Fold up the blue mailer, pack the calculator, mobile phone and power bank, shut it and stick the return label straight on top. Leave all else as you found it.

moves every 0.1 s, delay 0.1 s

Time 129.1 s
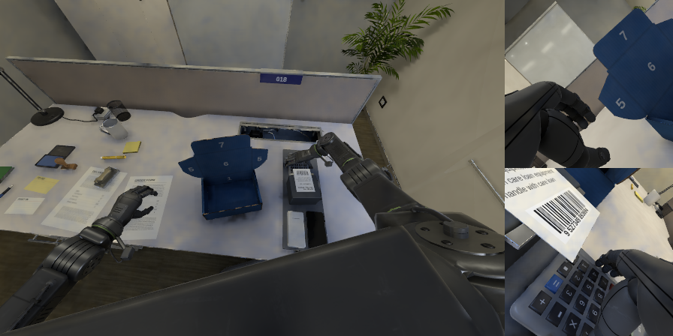C557 R557676365500600500400500506081t513475595i518603596m503603597r489604593l475600576e574598302 L420625299512585552480553418033t513484605i517438605m504438605r490437602l477436591e389586187

Rt500503501i500497502m500497502r500497502l501497503
Rt500508505i500491506m500492506r500491506l501492507
Rt500511507i500488508m500488508r500488508l501489509
Rt500509505i500487507m500488506r500488507l500489508
Rt500502501i500497501m500496501r500493503l500495504
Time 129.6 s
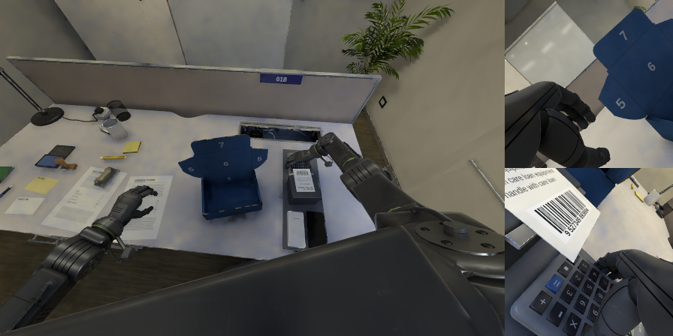C557 R557676366500600500400500506081t512481599i518597601m503598602r489595600l476592583e574598302 L420625299512585552480553418033t513484605i517438605m504438605r490437602l477436591e389586188

Rt500501499i500494502m500499499r500498501
Ri500496501r500498500
Rt500507502i500492503m500496501r500499500l500498501
Rt500509503m500495502
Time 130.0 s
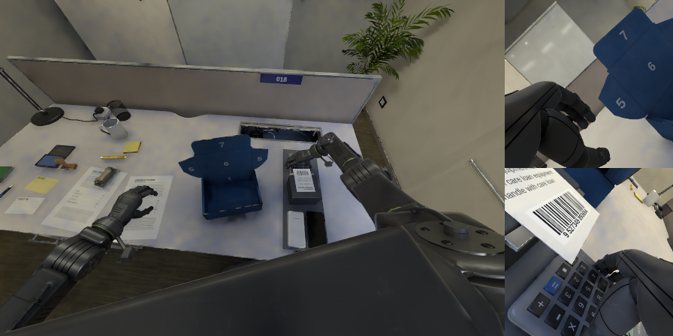C557 R557676365499600500400499506081t513481598i518594601m503596602r489593601l476588585e574598302 L420625299512585552480553418033t513484605i517438605m504438605r490437602l477436591e389586188

Rt500509503m500494502
Rt500508503i499491504m500494502l500499501
Rt500508503i499489504m500493502r500498501
Rt499508503i499487505r500497501
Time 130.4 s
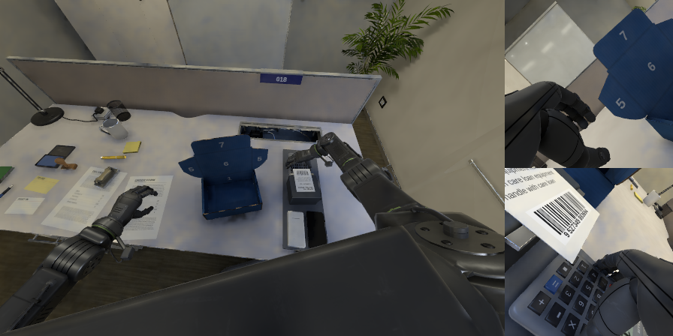C557 R557676366500600500400500506081t513485600i518596601m503595602r489594600l476587586e574598302 L420625299512585552480553418033t513484605i517438605m504438605r490437602l477436591e389586188

Rt499510503i500486505
Rt499512503r501496501
R501498499t499514503i500485504r501497501
R501493499
R501483504t498515503i499484505m501494501r500496501
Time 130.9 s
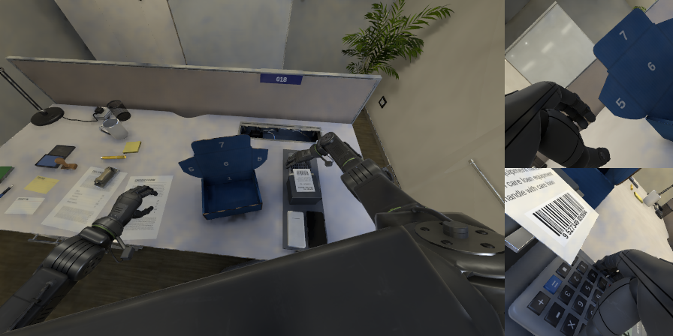C557 R557675365500600500400500507081t514485601i518595601m503594603r490594600l476586587e575598301 L420625299512585551480553418033t513484605i517438605m504438605r490437602l477436591e389586188

R501470514
R501457517t497517503i499483505m500493501r500495502
R501444513e524483501
R498440502501502500500t497519504i500481506e542482489
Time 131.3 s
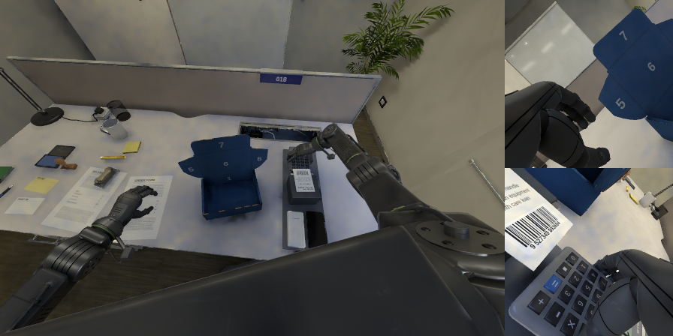C557 R557663370500600500400500507081t513485601i517595601m503594603r489594601l476586587e580595302 L420625299512585551480553418033t513484605i517438605m504438605r490437602l477436591e389586187

R494442489501505501500t498520504m501493501r501493502e552481479
R485456473501510502500t498522504i500480505m501492501
R476475458501515503500
R468490448501519504500t498525504i499480505
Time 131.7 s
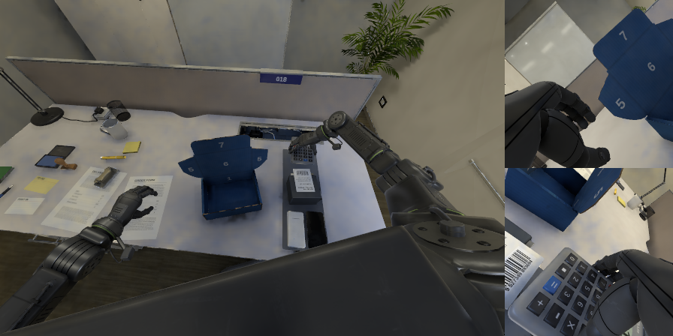C557 R553648365500600502401500516081t513485601i518594602m504593603r490593601l476586587e596590293 L420625299512585552480553418033t513484605i517438605m504438605r490437602l477436591e388586187

R464499443502521504500
R463502441502522505500
R462503441503522505500
R458502443503521505500
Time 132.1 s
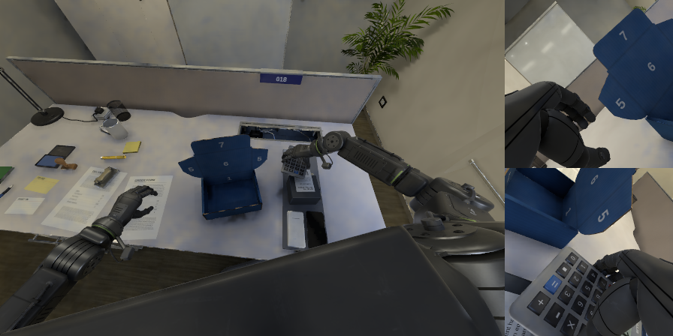C557 R542648347498600505408496540081t513485601i518594602m504593603r490593601l476586587e608588280 L420625299512585552480553418033t513484605i517438605m504438605r490437602l477436591e389586188

R453501447503520506500
R447499455502521506500
R443498466502522505500
R439498476503523504500t497523504i499479506m500491502r500492502
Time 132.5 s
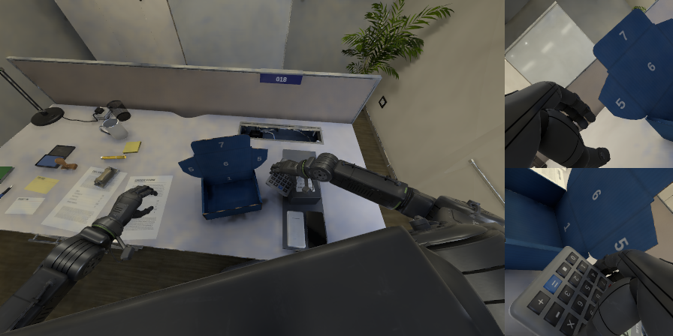C557 R525649331495600508420491560081t513486602i518595601m504594603r490594601l476586587e606596271 L420625300512585551480553418033t513484605i517438605m504438605r490437602l477436591e388586188

R437498484503523504500
R436498489504523504500
R435497491504523504500
R435498491503523503500
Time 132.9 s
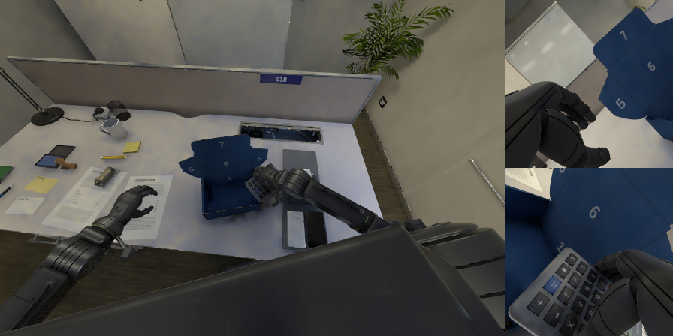C557 R504649327493599513439485578081t513484601i518595602m503593603r489593601l476586587e586616264 L420625299512585551480553418033t513484605i517438605m504438605r490437602l477436591e389586188

R434499491503522503500
R434502492503522503500
R434506492503522503500
R445507494503518502500
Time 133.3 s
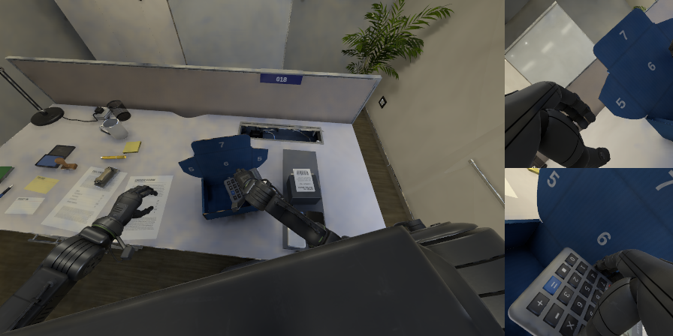C557 R483650325493598518462481591081t513484601i518594602m503593603r489593601l476586587e558626257 L420625300512585551480553418033t513484605i517438605m504438605r490437602l477436591e389586188

R465505495
hold
hold
hold
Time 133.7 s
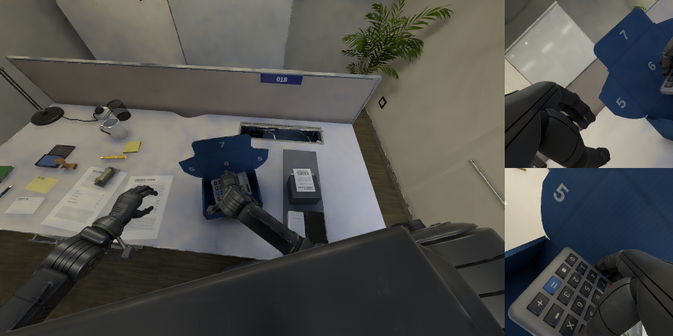C557 R475651324494598520471479593081t513484601i518594602m503593603r489593601l476586587e548627254 L421625300512585552480553418033t513484605i517438605m504438605r490437602l477436591e389586188

Rt497523504i500479505m500493501r501493502
R500502500499501500500
R500516501494503499500
R500533503489506498500
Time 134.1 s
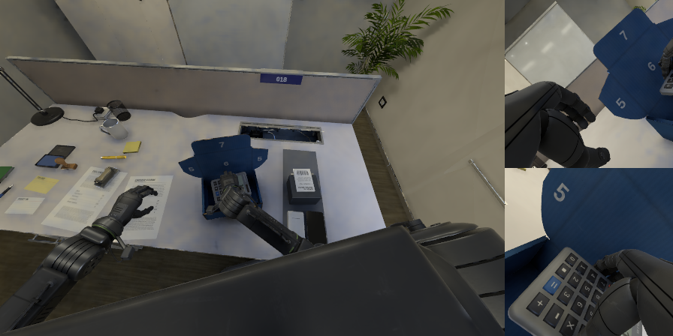C557 R474653324495598518472481594081t513484601i518594602m503593603r490593601l476586587e547627254 L420625300512585552480553418033t513484605i517438605m504438605r490437602l477436591e389586188

R501545504485508496500
R500549504484508496500
R500542503488506497500
R500533501e492498507
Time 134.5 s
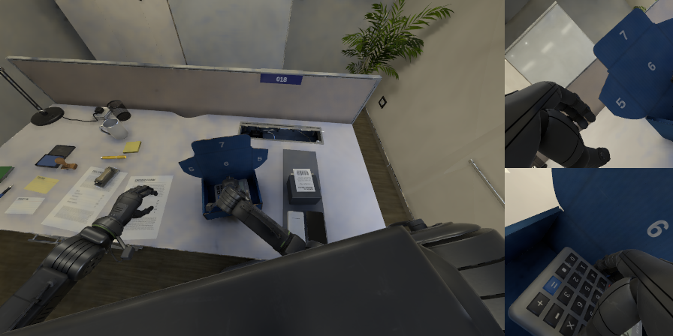C557 R474668325500600502479498598081t513484601i518594602m503593603r490593601l476586587e541626256 L420625299512585552480553418033t513484605i517438605m504438605r490437602l477436591e389586188

R501523500e500499507
R502517499e504499508
R501512500e505499509
R501510500e505499508
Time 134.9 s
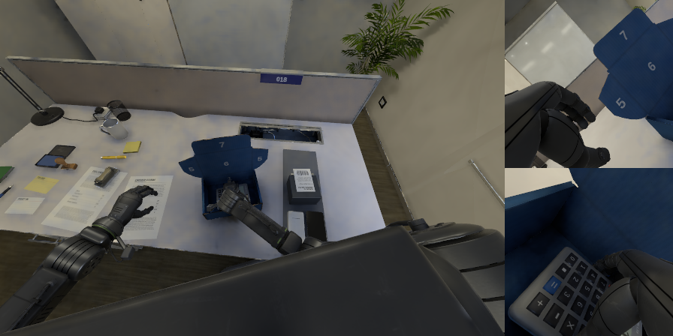C557 R474675325500600500480500598081t513484601i518594602m503593603r490593601l476586587e541626259 L420625299512585552480553418033t513484605i517438605m504438605r490437602l477436591e389586188

R501508500e503500506
R501506499t498518504i500485505m500495501r501494502e501500503
Rt499506502i500495502m500498500r500498501e500500501
R501503499t500499500i500500499m500501500r500501500
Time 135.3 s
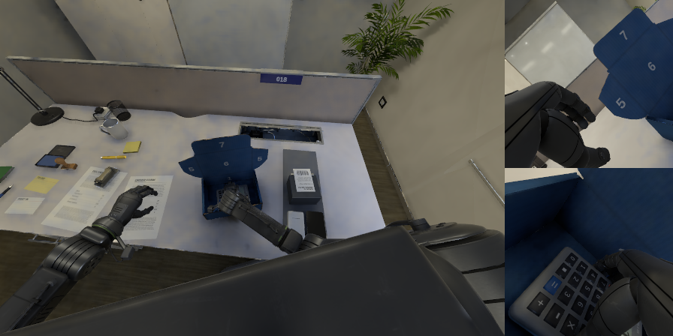C557 R474677325500600500480500598081t513484601i518595601m503594603r490594601l476586587e542626260 L420625300512585552480553418033t513484605i517438605m504438605r490437602l477436591e389586188

Rt500499499i500500499m500501499r500501499l500501499
Rt500499499i500501499m500502499r500502499l500502499
Rt500499498i500502499m500503498r500502498
Rt500495497i500505497m500506496r500505496l499509494
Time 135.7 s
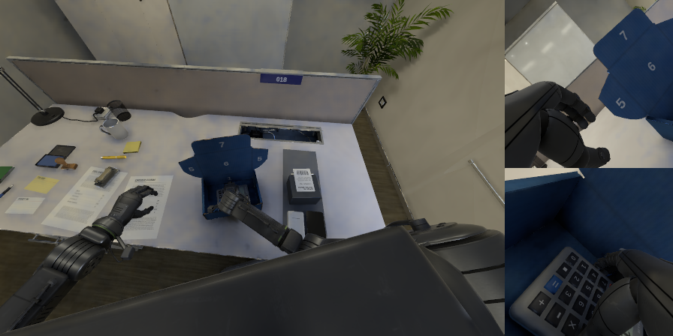C557 R474677325500600500480500598081t513482599i518597600m503596602r490596599l476587586e542626261 L420625300512585552480553418033t513484605i517438605m504438605r490437602l477436591e389586188

Rt501494495i500507495m500509494r500506495l499512490
Rt499496497i500504497l500512490
Rt500499499m500502499r500503498l501505496
Rl500503497
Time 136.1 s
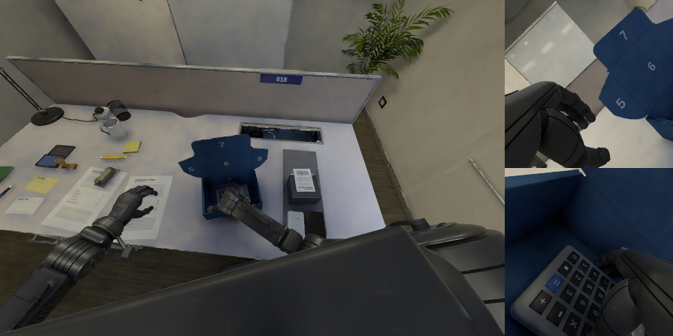C557 R474678325500600500480500598081t512476596i518602596m503604596r489601595l476599577e542625260 L420625300512585552480553418033t513484605i517438605m504438605r490437602l477436591e389586188

Ri500499501
Rt500501500
hold
hold
Rl500499501
hold
R502499500
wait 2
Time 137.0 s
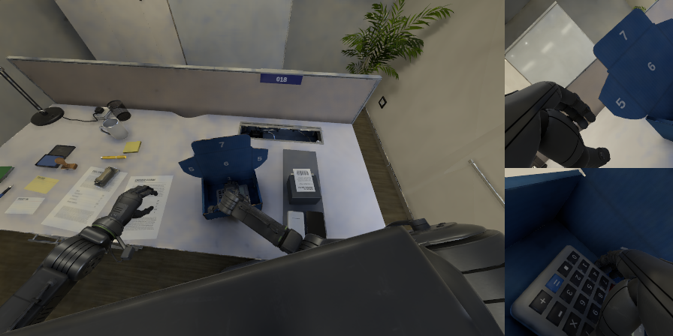C557 R474678325500600500480500598081t513478596i518601597m503602598r489602595l476598577e542626260 L420625300512585552480553418033t513484605i517438605m504438605r490437602l477436591e389586188

hold
R501477499505496502500
R501455498510492503500
R502438497514489504500
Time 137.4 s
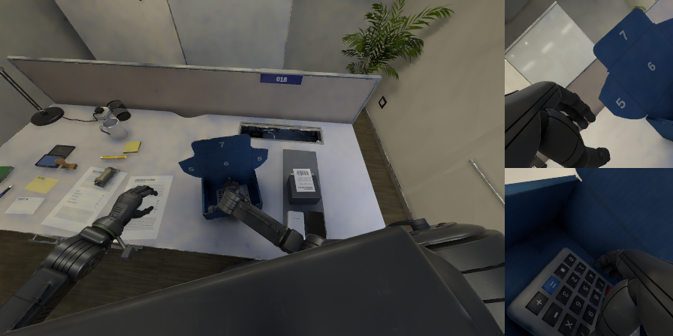C557 R474672325499600504477496597081t513478596i518601597m503602598r489602595l476598577e545626259 L420625299512585552480553418033t513484605i517438605m504438605r490437602l477436591e389586188

R505434496514488504500t500501502i500496503m500497502r500498502l500498502e528501500
R517441491511486503500t500508505i500490506m500492505r500493505l500493506e538499502
R531453486507484501500t500511506i500486507m500488507r500489507l500489508e551496502
R547471481503482500500t500511506i500492505m500488506r500488506l500490507e566491499
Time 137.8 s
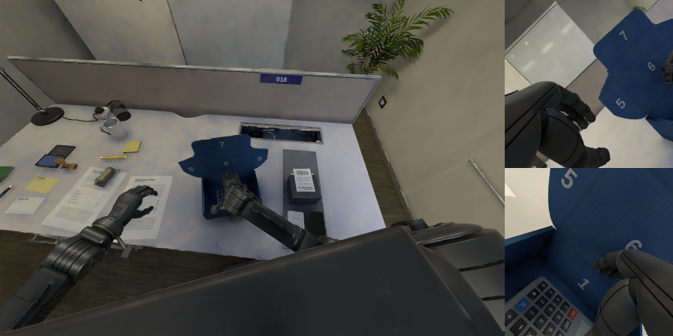C557 R478652324493598517463482591081t513484600i518593602m503595602r489596599l476592583e556626259 L420625300512585552480553418033t513484605i517438605m504438605r490437602l477436591e389586188

R558486477500481498500i500494503m500495503r500495503l500496503e577484498
R563495475499480497500t500504502m500496501r500495501l500498501e584475498
R565499474498480497500i500501500l500498501
R565500474497480497500t500511503i500496501m500495501
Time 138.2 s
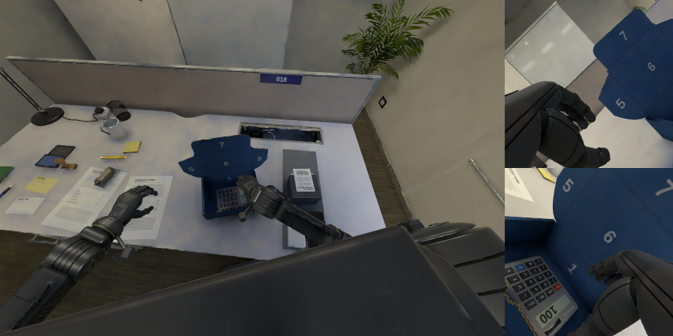C557 R497649316492598516444483581081t512491604i518588605m503588605r490588602l476587586e582619259 L420625300512585552480553418033t513484605i517438605m504438605r490437602l477436591e389586188

R566500474497480497500t500499500i500499500m500499500
R566501473497480497500t500510502i500493502m500496500
R566501473497479497500t500496499i500501500m500501500l501499501
R566501474497479497500
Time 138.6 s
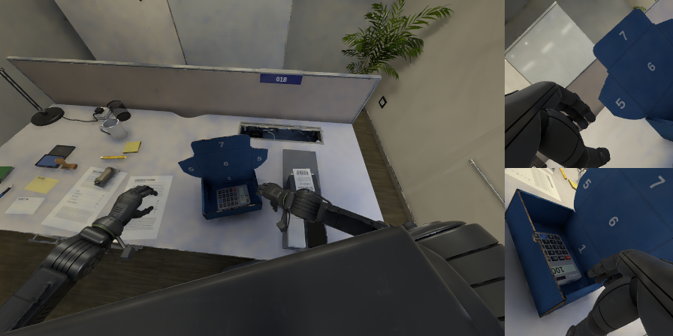C557 R518650308492599511426487566075t512497605i518584606m503585605r490587602l476586587e608599259 L420625300512585552480553418033t513484605i517438605m504438605r490437602l477436591e389586188

R566501474497480496500t500495499
R565501474497480496500l500501500
R565501475497480496500
R562501476498481497500
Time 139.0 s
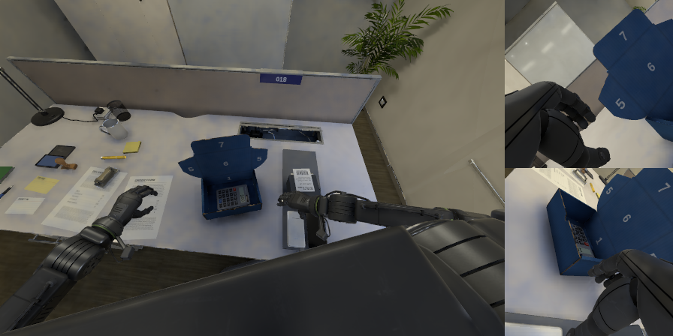C557 R540650300494600507413492548081t512492604i518587605m503587606r490587602l477585587e622569264 L420625300512585552480553418033t513484605i517438605m504438605r490437602l477436591e388586188

R558500477497481497500
R555508475496480497500
R554519475495480496500
R543533481496481496500
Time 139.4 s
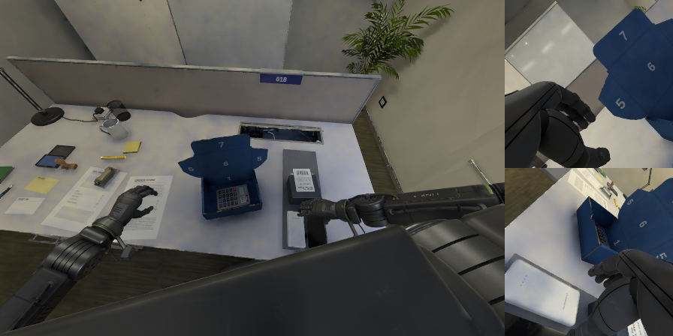C557 R558653293496600504404495529081t512492604i518587605m503587606r490587602l477585587e623551269 L420625299512585552480553418033t513484605i517438605m504438605r490437602l477436591e389586188

R526546488497482496500
R513547493498485496500
R507533497498490496500
hold
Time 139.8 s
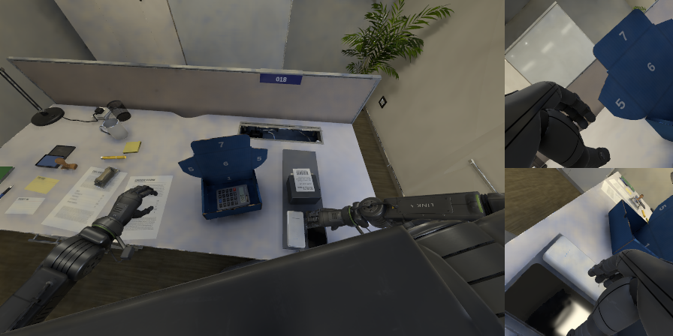C557 R564666290499600500401499511081t512492604i518587605m503587606r490587602l477585587e622562267 L420625300512585552480553418033t513484605i517438605m504438605r490437602l477436591e388586188

hold
R500501499
hold
hold
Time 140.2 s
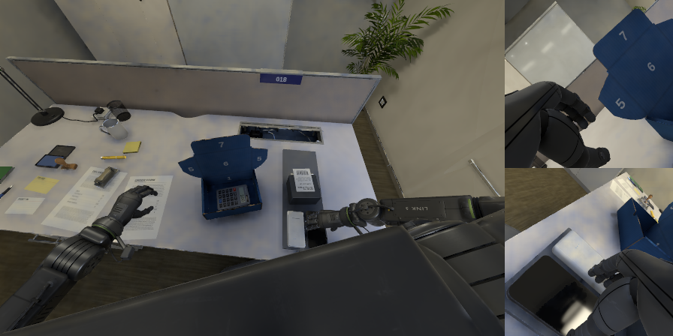C557 R565668290500600500400500510081t512492604i518587605m503587606r490587602l477585587e623563267 L420625300512585552480553418033t513484605i517438605m504438605r490437602l477436591e388586188

R502500500
R504502500501501501500
R504506500
R502509500
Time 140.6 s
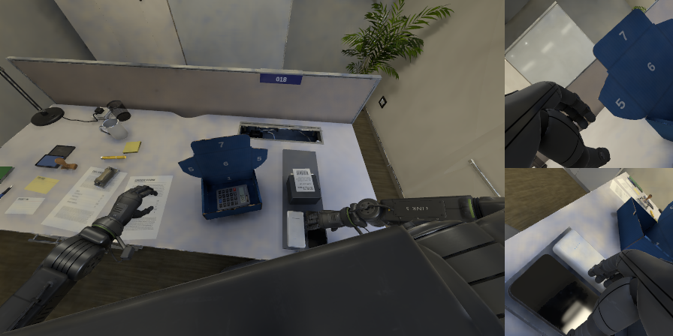C557 R565669290500600500401500510081t512492604i518587605m503587606r490587602l477585587e623563267 L420625300512585552480553418033t513484605i517438605m504438605r490437602l477436591e388586188

R501511499
R499510499
R497508500
R494505500
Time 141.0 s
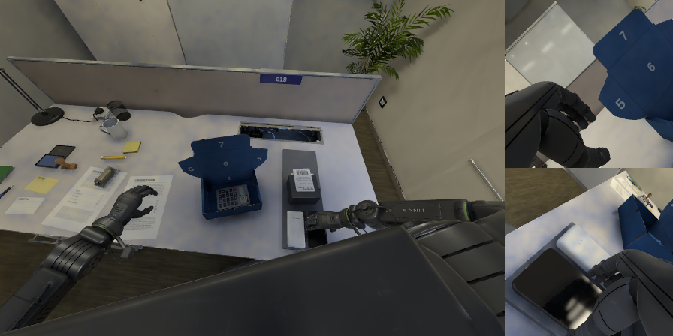C557 R565672290499600501401499511081t512492604i518587605m503587606r490587602l477585587e622567266 L420625300512585552480553418033t513484605i517438605m504438605r490437602l477436591e388586188

R494505500
R496506500
R498507499
R500507499
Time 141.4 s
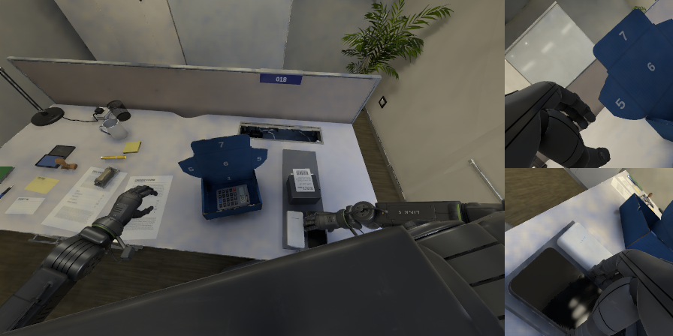C557 R564674290499600501401499511081t512492604i518587605m503585606r490587602l477585587e621569266 L420625300512585552480553418033t513484605i517438605m504438605r490437602l477436591e388586188

R500505500m500502499
hold
Rt500507500i500495500m500496499r500494500l500495502
Rt500512500i500490500m500491500r500489500l500490504
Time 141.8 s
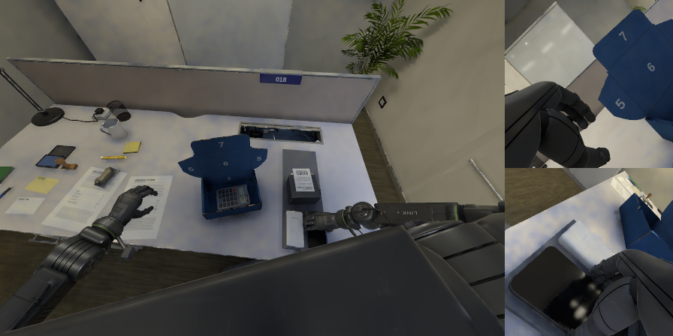C557 R563675290498600501401498511079t513493604i518585605m503583605r490586602l477584588e621570266 L420625300512585552480553418033t513484605i517438605m504438605r490437602l477436591e388586188

R501503499t500513500i500489500m500489500r500488500
Rt500504500i500496500m500493501r500495500
Rt500512502i500497501m500498501r500499500l499503499
Rt500525500i499491501m500496500r500497500
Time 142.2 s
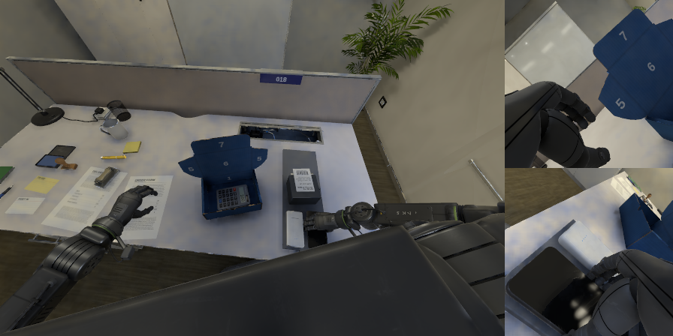C557 R563675290498600501401498511069t513497604i518579605m503579605r489579602l478572592e621570266 L420625300512585552480553418033t513484605i517438605m504438605r490437602l477436591e388586188

Rt501536497i499485501m500493500r500496500
Rt501534497m500492500
Ri500484501m500490500r500494501l500501500
Ri500483501
hold
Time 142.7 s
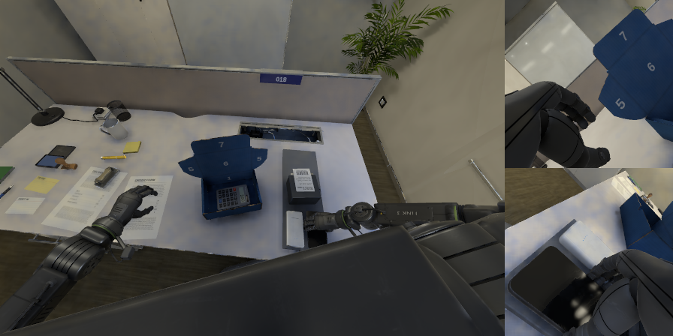C557 R564675290499600501401499510067t513500605i517579606m503580605r489580602l477576592e621570266 L420625300512585552480553418033t513484605i517438605m504438605r490437602l477436591e388586188

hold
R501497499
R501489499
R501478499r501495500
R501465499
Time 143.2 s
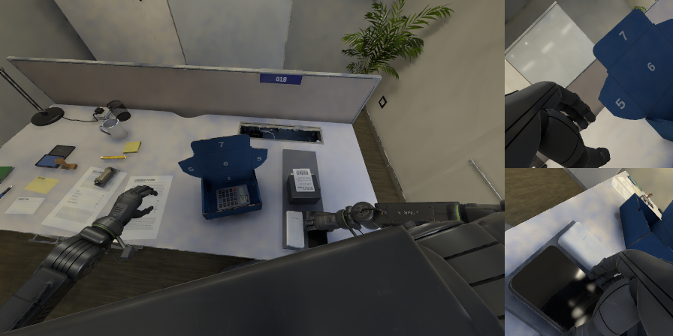C557 R564672290499600501401499510067t513501605i518580606m503581605r489577602l477576592e622567266 L420625299512585552480553418033t513484605i517438605m504438605r490437602l477436591e388586188

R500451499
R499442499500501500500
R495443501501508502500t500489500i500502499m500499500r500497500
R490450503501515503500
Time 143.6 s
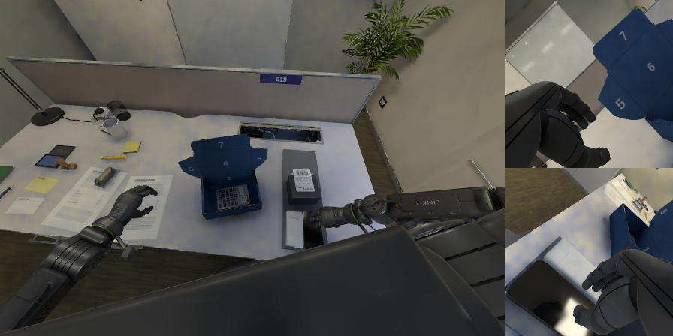C557 R563655290499600501401499513028t513527603i517565606m503571605r490574602l477576592e623550269 L420625300512585552480553418033t513484605i517438605m504438605r490437602l477436591e388586188

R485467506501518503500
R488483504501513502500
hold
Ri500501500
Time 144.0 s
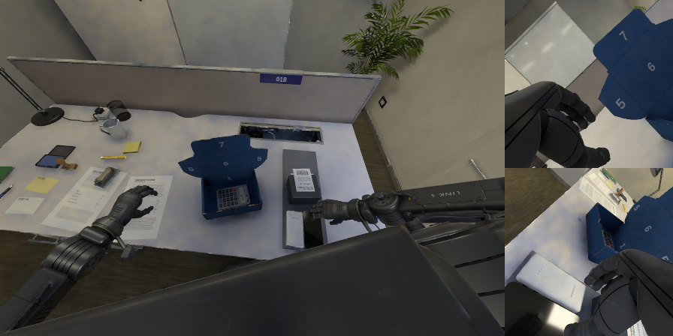C557 R560647291497600503404496528052t513507605i517572606m503572605r490572602l477576592e623544268 L420625300512585552480553418033t513484605i517438605m504438605r490437602l477436591e388586188

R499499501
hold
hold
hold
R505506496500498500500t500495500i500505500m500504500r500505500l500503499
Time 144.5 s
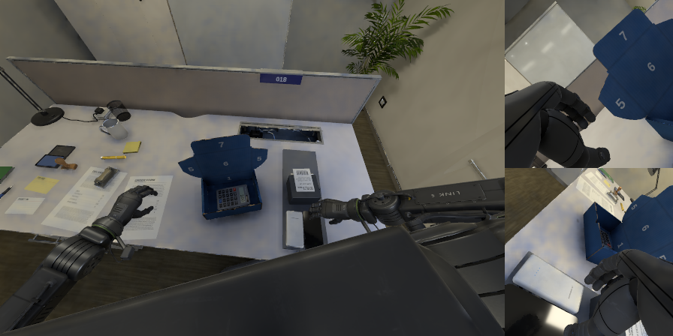C557 R559647292497600503404496528053t513507605i517572606m503572605r490572602l477576592e623544268 L420625300512585552480553418033t513484605i517438605m504438605r490437602l477436591e388586188

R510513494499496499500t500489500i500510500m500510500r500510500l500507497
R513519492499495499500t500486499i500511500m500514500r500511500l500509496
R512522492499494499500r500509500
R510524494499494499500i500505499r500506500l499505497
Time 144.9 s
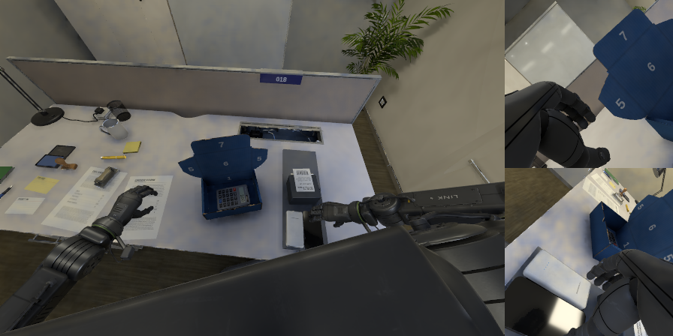C557 R563652290497600502403497524078t513494604i518584606m503585605r490583602l477583588e624547267 L420625300512585552480553418033t513484605i517438605m504438605r490437602l477436591e388586188

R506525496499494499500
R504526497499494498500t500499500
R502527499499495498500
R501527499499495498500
